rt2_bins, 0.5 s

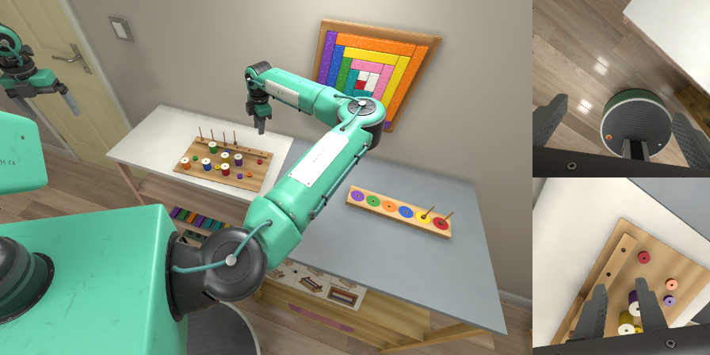R 644 -383 154, 0 1 -100, -97 -25 0, 30. L 637 238 296, 0 0 -100, 0 -100 0, 110. Base. Camera -77 -271 753, 62 -13 -77, -17 -98 2

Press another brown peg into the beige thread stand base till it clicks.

0 180 193 113 128 128 128 185 128 129 128 128 128 128 0 128 128 128
